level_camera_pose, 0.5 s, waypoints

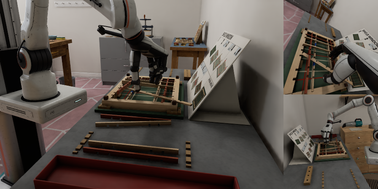R 17 242 800, 3 100 4, 62 -5 79, 82, tips 21 17 177, 33 121 178, 9 120 178, -14 57 94, -30 56 84. Camera 314, 0 34 94, 100 0 0
R504560450503600504562495579082t500500500i500500500m500500500r500500500l500500500

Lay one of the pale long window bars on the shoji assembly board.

R504561450503600504562495579044t500517500i500476500m500476500
